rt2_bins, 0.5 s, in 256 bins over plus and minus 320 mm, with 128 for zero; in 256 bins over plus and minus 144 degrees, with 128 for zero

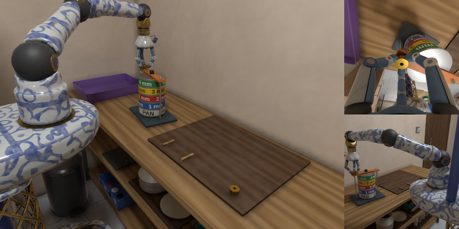R 628 208 247, 1 0 -100, -36 -93 0, 23, tips 0 -19 145, 16 8 146, -19 11 146. Base. Camera -156 -725 553, 66 61 -43, 69 -72 3

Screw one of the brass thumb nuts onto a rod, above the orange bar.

0 128 128 128 129 128 89 207 128 121 131 138 131 133 118 135 133 128 128 128
